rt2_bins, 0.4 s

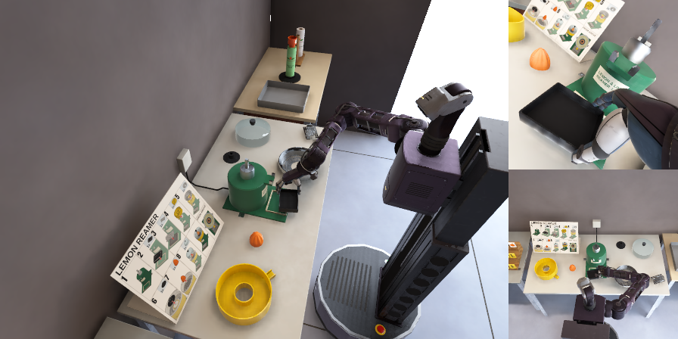R 467 -11 810, -7 20 -98, 96 27 -1, 74, tips 12 -2 104, 20 84 105, 5 85 105, -9 36 47, -18 35 43. Base. Camera 284 831 1823, 26 -65 -72, -93 -36 -2

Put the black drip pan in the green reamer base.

0 153 119 113 128 130 98 66 128 128 128 128 128 128 128 128 128 128 128 128 128 128 128 128 128 128
